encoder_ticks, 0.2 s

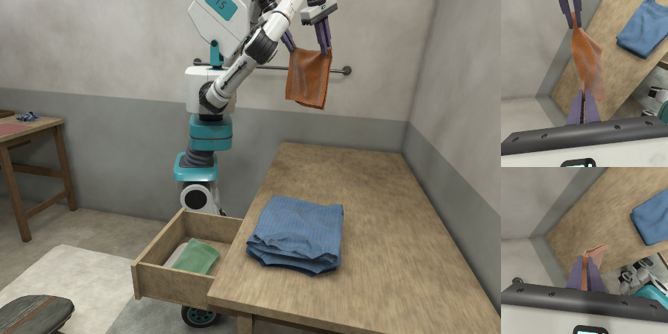R joints 144 42 -91 68 -63 109 -80, 463 -265 1400, 39 23 -89, -80 -39 -45, 11. L joints 143 -1 -72 68 -75 104 9, 377 -88 1400, 54 -16 -82, -80 -39 -45, 5. Torso joints 387. Base. Camera 29 -1455 1432, 13 92 -38, 99 -13 3
3686,2530,1012,2821,1327,3290,1137,11,3678,2031,1230,2822,1200,3232,2154,5,387,0,0,2048

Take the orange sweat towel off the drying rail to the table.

3685,2529,1016,2818,1326,3292,1137,6,3679,2030,1231,2818,1201,3234,2150,0,361,0,0,2048
